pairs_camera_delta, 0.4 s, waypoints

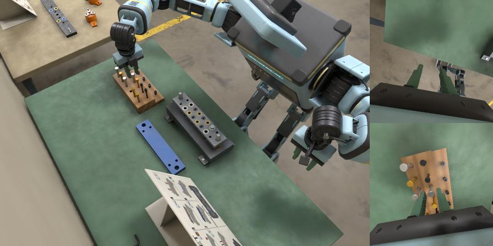R -222 -212 1275, 3 56 82, 82 -49 30, 26. L 370 119 943, 3 57 82, -65 -61 45, 42. Base. Camera 1028, -3 -57 -82

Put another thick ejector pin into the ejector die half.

R: position x=+0 y=-1 z=-1 rotation rx=-0.2 ry=+0.1 rz=+0.0 grip=-26 | L: position x=+0 y=+0 z=+0 | base forward=+0 left=+0 turn_left=+0.0
